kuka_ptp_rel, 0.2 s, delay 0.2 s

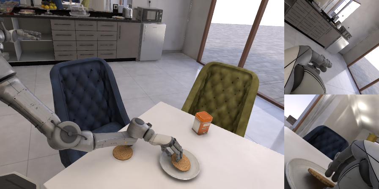R joints 5 42 11 51 -41 -60 103, 388 -916 777, -6 -62 -78, -8 -78 62, 19, tips 16 34 133, 25 69 135, 7 69 134, -11 66 131. L joints 30 21 -39 140 -16 -85 132, 580 59 1142, 64 -75 -16, -74 -66 10, 104, tips 9 10 133, 25 -112 135, 6 -113 135, -11 -113 131. Torso joints 720. Camera -301 -941 1454, 83 27 -48, 36 -93 10

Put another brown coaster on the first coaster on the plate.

R: PTP_REL {A1 -0.53, A2 -0.40, A3 2.28, A4 4.69, A5 4.87, A6 -2.34, A7 -5.84}
R: GRIP(32.9)
R: SET_index({index_x 0.1, index_y -0.4, index_z -0.9})
